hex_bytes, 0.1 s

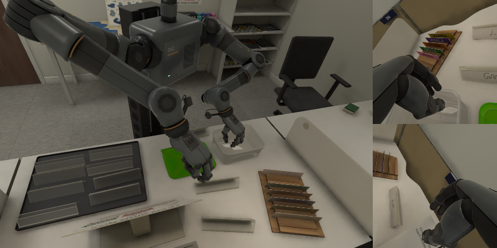R 59 487 337, 1 100 1, 75 0 -66, 40, tips 17 18 124, 26 74 124, 6 75 125, -13 40 66. L 244 662 611, -1 100 0, -83 -1 56, 15, tips 17 -31 124, 25 -63 125, 6 -63 125, -14 -63 121. Base. Camera 814, 5 68 73, 100 -7 0

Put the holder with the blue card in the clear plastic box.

7ED7F480180080080095B8008008008008008008008008008008008008127F87F6800800800D768008008008008008008008008008008008007EA800809
